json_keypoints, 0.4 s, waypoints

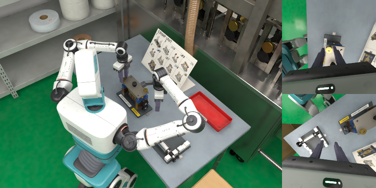R 358 -192 227, 0 0 -100, 84 54 0, 46. L 448 121 180, 0 0 -100, 100 -5 0, 37. Base. Camera -440 -624 1422, 53 36 -77, 57 -82 0
{"right": {"points": [358.2, -192.3, 346.6, 330.3, -209.9, 226.5, 386.1, -173.9, 226.7]}, "left": {"points": [448.4, 121.1, 300.0, 476.4, 119.2, 179.9, 419.5, 121.9, 180.1]}, "base": [0.0, 0.0, 0.000]}

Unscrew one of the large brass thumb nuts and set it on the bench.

{"right": {"points": [358.1, -192.3, 347.0, 330.3, -209.9, 226.9, 386.1, -173.9, 227.1]}, "left": {"points": [448.4, 121.5, 299.8, 464.9, 97.7, 179.9, 431.7, 143.9, 179.7]}, "base": [-0.2, 0.0, 0.000]}
